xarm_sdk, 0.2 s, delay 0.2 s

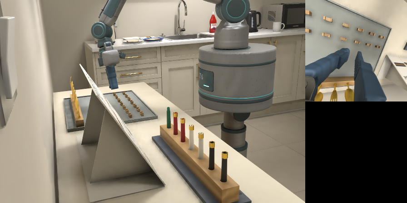R 564 -84 110, -9 28 -96, 4 96 28, 19. Base. Camera 785 1216 444, -28 -91 -30, -95 30 -4
arm.set_servo_cartesian([564.0, -83.6, 109.7, 163.7, -5.4, 179.2])
arm.set_gripper_position(183)
base.move(0.0, 0.0, 0.0)

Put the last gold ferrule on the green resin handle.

arm.set_servo_cartesian([594.4, -180.6, 89.7, 165.2, -2.6, 180.4])
base.move(0.2, -0.2, 0.0)
